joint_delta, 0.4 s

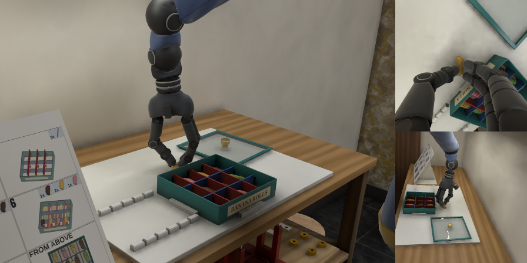R joints 104 16 -128 93 -63 16 -52, 765 -80 50, -12 -9 -99, -80 -58 15, 6, tips 0 -15 176, 15 14 178, -15 14 178. Torso joints 669. Base. Camera -30 718 533, 63 -69 -34, -72 -69 5

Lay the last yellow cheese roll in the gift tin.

R497500500500502495501496t500503501i500496501m500496501 B500500500
